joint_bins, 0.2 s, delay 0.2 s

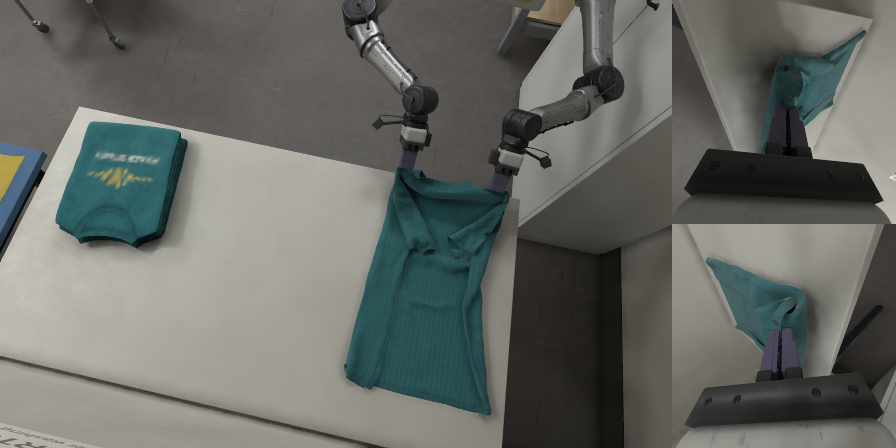R joints 80 30 -80 78 45 -59 -43, 749 -169 100, 74 6 -67, -66 -12 -74, 2. L joints 73 17 -66 73 -148 70 137, 752 88 98, 74 -1 -67, 67 -8 74, 2. Torso joints 175. Base. Camera 1341 -262 1138, -33 -5 -94, -24 97 3

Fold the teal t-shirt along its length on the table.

127 129 128 130 127 128 129 1 127 129 128 130 127 129 129 0 128 128 128 128
